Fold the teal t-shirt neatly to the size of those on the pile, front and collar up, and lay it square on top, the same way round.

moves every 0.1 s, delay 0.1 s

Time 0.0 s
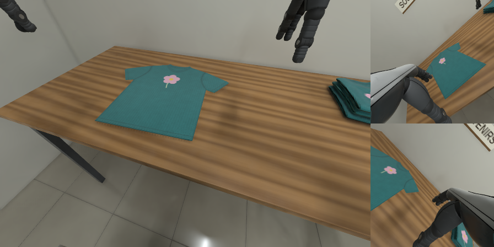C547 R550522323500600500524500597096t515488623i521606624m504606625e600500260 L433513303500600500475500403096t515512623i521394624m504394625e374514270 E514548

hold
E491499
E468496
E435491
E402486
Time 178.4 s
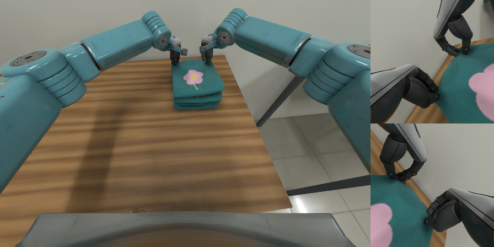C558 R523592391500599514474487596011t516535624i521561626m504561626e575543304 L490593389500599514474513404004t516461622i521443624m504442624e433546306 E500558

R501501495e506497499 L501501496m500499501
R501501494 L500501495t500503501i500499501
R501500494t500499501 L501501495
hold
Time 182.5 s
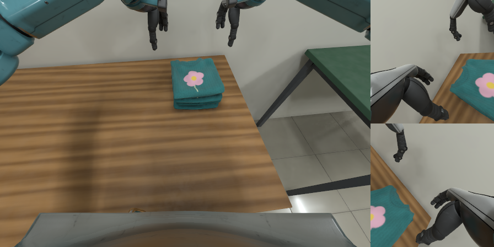C558 R536556375500599514474486596090t515494624i521599626m504599626e597525296 L477556369500599514474514404090t515506625i521401626m504401626e409530300 E500558

R521486477e525492483 L477485472e473492486
R522487475 L477486471e473491484
R524489474 L476489470
R525491473 L475491469
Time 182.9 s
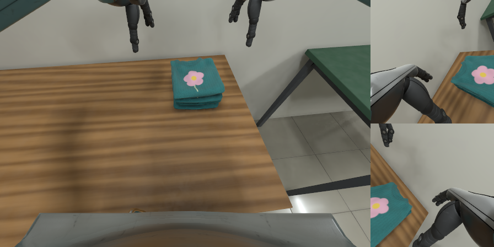C558 R545550365500599514474486595096t515488623i521605624m504606625e608522288 L467549357500599514474514404096t515512623i521397625m504394626e397527293 E500558

R524493473 L476494469
R522495475 L478496472
R518498481 L482498478
R513499487 L487499484
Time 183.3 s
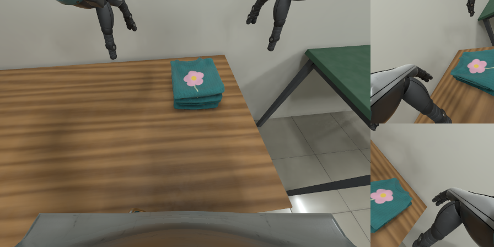C558 R555547353500599514474486596096t515488623i521605624m504606625e617523279 L457547345500599515474514404096t515512623i521397625m504394626e387527285 E500558

R507500493 L494500492
L498500498
hold
hold
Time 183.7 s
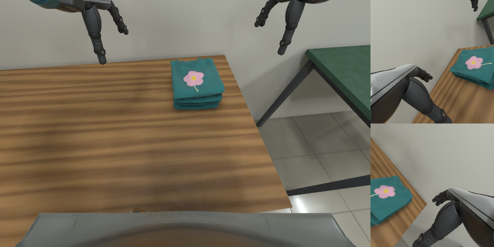C558 R558547351500599514474487596096t515488623i521605624m504606625e619523277 L455547341500599514474513404096t515512623i521397625m504394626e385527283 E500558

hold
hold
hold
hold
